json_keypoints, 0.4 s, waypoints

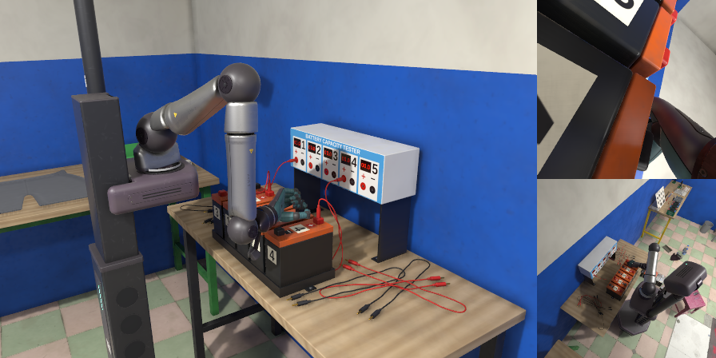R 383 -299 1035, 93 -35 -6, 36 92 15, 7, tips 18 31 106, 18 63 108, 6 43 74, -10 40 66, -21 39 59. Base. Camera -305 -1214 1502, 49 81 -32, 85 -52 -2
{"arm": {"points": [270.7, -256.8, 1042.1, 378.1, -311.2, 1033.1, 387.7, -286.5, 1037.2], "thumb": [17.5, 31.2, 106.2], "index": [17.8, 62.7, 107.8], "middle": [6.3, 43.3, 73.9], "ring": [-9.7, 39.9, 65.9], "little": [-21.2, 38.6, 59.3]}, "base": [0.0, 0.0, 0.000]}

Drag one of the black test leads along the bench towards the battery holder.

{"arm": {"points": [279.0, -240.7, 1111.3, 381.2, -298.8, 1083.8, 392.7, -273.5, 1087.1], "thumb": [17.8, 30.1, 106.3], "index": [17.8, 63.2, 107.7], "middle": [6.3, 43.2, 74.3], "ring": [-9.7, 39.9, 66.1], "little": [-21.0, 38.7, 59.3]}}
